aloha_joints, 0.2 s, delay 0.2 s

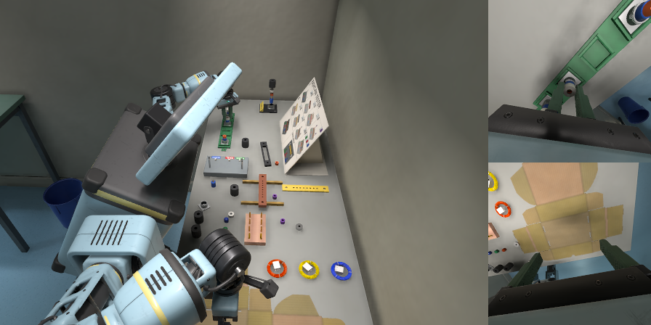R joints 33 117 23 125 126 -94 41, 340 -365 277, 0 0 -100, 0 -100 0, 110. L joints 139 112 -104 85 82 -93 -89, 244 737 56, 0 1 -100, -88 -47 -1, 22. Torso joints 357. Base. Camera 388 -695 983, -3 76 -65, 100 4 0
[2.428, 1.955, -1.807, 1.479, 1.438, -1.617, -1.552, 0.20, 0.582, 2.034, 0.393, 2.177, 2.199, -1.634, 0.709, 1.00, 0.357, 0.000, 0.000, 0.000]

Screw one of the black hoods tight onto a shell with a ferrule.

[2.424, 1.949, -1.808, 1.473, 1.443, -1.621, -1.552, 0.30, 0.581, 2.035, 0.394, 2.176, 2.200, -1.634, 0.709, 1.00, 0.357, 0.000, 0.000, 0.000]
